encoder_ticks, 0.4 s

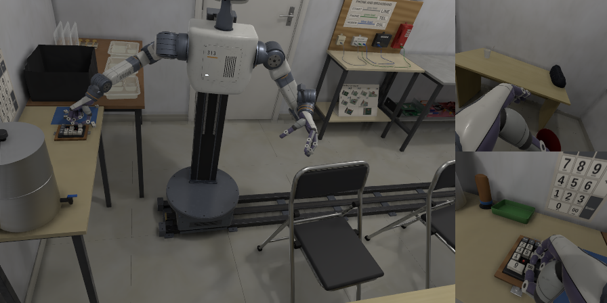R joints -63 13 55 115 43 -34 57, 132 -618 36, 47 7 -88, 16 -99 1, 4, tips 18 33 107, 18 59 108, 7 45 63, -10 42 56, -22 41 51. L joints -3 37 13 139 36 -67 77, 494 262 275, 52 -65 -56, -81 -58 -7, 96, tips 15 12 123, 21 -106 124, 4 -106 125, -13 -107 122, -28 -104 102. Torso joints 681. Base. Camera 1414 -153 955, -77 15 -62, 8 99 13
1328,2197,2679,3358,2534,1663,2694,4,18,33,107,18,59,108,7,45,63,-10,42,56,-22,41,51,2019,2464,2195,3632,2461,1283,2926,96,15,12,123,21,-106,124,4,-106,125,-13,-107,122,-28,-104,102,681,0,0,2048

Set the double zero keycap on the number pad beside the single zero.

1353,2187,2670,3349,2507,1658,2699,0,18,39,103,19,52,105,7,45,63,-11,42,56,-21,41,51,2019,2464,2195,3632,2461,1283,2926,96,15,12,123,21,-106,124,4,-106,125,-13,-107,122,-28,-104,102,681,0,0,2048
